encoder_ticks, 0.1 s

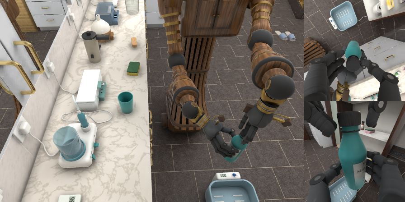R joints 25 -8 72 59 -48 13, 746 -7 935, 67 70 -23, 74 -66 14, 51, tips 0 -36 144, 23 31 146, 0 33 146, -23 32 147. L joints 69 -18 35 -1 -99 166, 745 8 1029, 8 -12 -99, 86 -49 13, 49, tips 0 35 145, 23 -32 147, 0 -32 147, -23 -32 147. Torso joints 781. Camera 1139 -359 1699, -65 3 -76, 4 100 0
2327,1961,2864,2714,1504,2201,51,0,-36,144,23,31,146,0,33,146,-23,32,147,2835,1845,2449,2037,921,3940,49,0,35,145,23,-32,147,0,-32,147,-23,-32,147,781

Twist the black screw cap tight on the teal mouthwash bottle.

2327,1960,2865,2713,1503,2202,36,0,-4,134,23,12,142,0,14,141,-23,12,141,2834,1845,2451,2036,921,3940,40,0,30,145,23,-27,147,0,-27,147,-23,-27,147,781
